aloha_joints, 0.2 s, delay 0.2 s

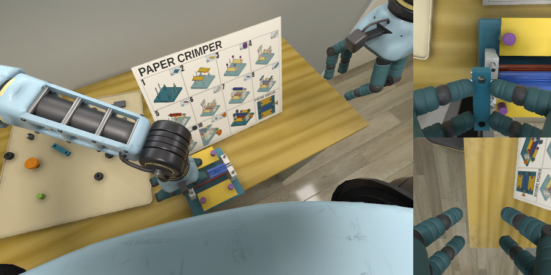R joints 101 91 -76 130 106 -109 28, 323 -343 305, 0 0 -100, 97 24 0, 40, tips 19 -28 131, 19 28 131, -19 28 131, -19 -28 132. L joints 96 17 -113 131 -100 71 38, 249 18 100, 0 0 -100, 22 -98 0, 12, tips 19 13 108, 19 -15 108, -19 -14 108, -19 14 108. Torso joints 762. Base. Head -13 63. Camera 114 -16 602, 44 -10 -89, -22 -98 0
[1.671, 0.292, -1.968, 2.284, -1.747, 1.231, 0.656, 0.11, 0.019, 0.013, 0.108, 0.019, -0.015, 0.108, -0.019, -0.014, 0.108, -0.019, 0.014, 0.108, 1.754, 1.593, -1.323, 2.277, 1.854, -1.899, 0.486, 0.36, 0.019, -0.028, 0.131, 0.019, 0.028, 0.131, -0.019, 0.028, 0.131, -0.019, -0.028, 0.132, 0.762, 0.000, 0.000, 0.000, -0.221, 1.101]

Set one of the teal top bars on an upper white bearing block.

[1.640, 0.240, -1.979, 2.226, -1.766, 1.221, 0.651, 0.00, 0.019, 0.012, 0.107, 0.019, -0.011, 0.106, -0.019, -0.012, 0.107, -0.019, 0.012, 0.107, 1.754, 1.592, -1.322, 2.278, 1.855, -1.900, 0.488, 0.35, 0.019, -0.028, 0.131, 0.019, 0.028, 0.131, -0.019, 0.028, 0.131, -0.019, -0.028, 0.132, 0.762, 0.000, 0.000, 0.000, -0.220, 1.101]
